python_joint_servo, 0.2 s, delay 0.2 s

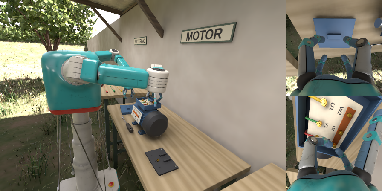R joints 78 40 -68 96 -95 91 -91, 464 -125 966, 0 1 -100, 94 -34 0, 14, tips 0 -14 111, 96 0 108, 0 13 111, -97 0 108. L joints 86 59 -98 119 -96 64 27, 383 214 895, 1 0 -100, 63 -78 1, 64, tips 0 38 123, 38 0 123, 0 -39 123, -38 0 123. Torso joints 469. Base. Camera 81 -885 1291, 35 88 -32, 93 -36 5
right.servo_j([1.360, 0.703, -1.188, 1.668, -1.652, 1.591, -1.580])
right.gripper.move(0.014)
right.move_thumb(0.000, -0.014, 0.111)
right.move_index(0.096, 0.000, 0.108)
right.move_middle(0.000, 0.013, 0.111)
right.move_ring(-0.097, 0.000, 0.108)
left.servo_j([1.502, 1.030, -1.718, 2.081, -1.674, 1.126, 0.467])
left.gripper.move(0.064)
left.move_thumb(0.000, 0.038, 0.123)
left.move_index(0.038, 0.000, 0.123)
left.move_middle(0.000, -0.039, 0.123)
left.move_ring(-0.038, 0.000, 0.123)
torso.move(0.469)
base.move(0.000, 0.000, 0.000)

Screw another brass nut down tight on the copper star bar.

right.servo_j([1.374, 0.709, -1.215, 1.666, -1.639, 1.568, -2.491])
right.move_thumb(0.000, -0.013, 0.111)
right.move_index(0.097, 0.000, 0.108)
right.move_middle(0.000, 0.014, 0.111)
right.move_ring(-0.096, 0.000, 0.108)
left.move_thumb(0.000, 0.038, 0.124)
left.move_index(0.039, 0.000, 0.124)
left.move_middle(0.000, -0.039, 0.124)
left.move_ring(-0.039, 0.000, 0.124)
